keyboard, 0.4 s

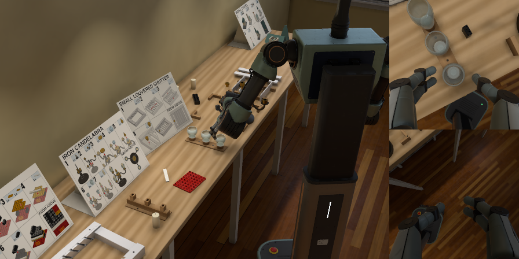R 739 1145 2196, -4 94 35, 92 -10 38, 35, tips 0 -26 146, 12 26 147, -12 25 146. L 136 1331 2047, -16 95 26, 85 0 53, 67, tips 0 43 145, 12 -41 146, -12 -41 146. Base. Camera 1424, 0 54 84, 100 0 0

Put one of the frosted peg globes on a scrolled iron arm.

L> f26
